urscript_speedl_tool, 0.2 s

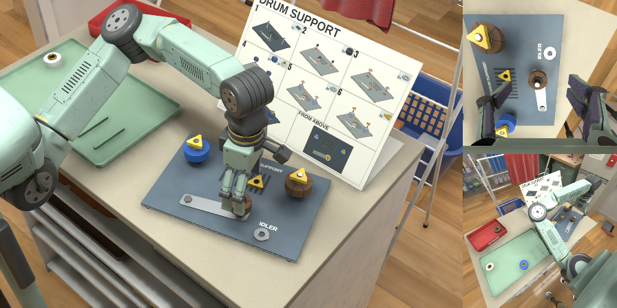R 29 871 725, 1 100 0, -41 0 -91, 98. Base. Camera 980, 0 73 68, 100 0 0

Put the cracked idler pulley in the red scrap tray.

speedl(in_tool([-0.037, -0.021, 0.016, 0.00, 0.00, 0.00]), a=5)
rq_move(48)
set_base([0.000, 0.000, 0.00])
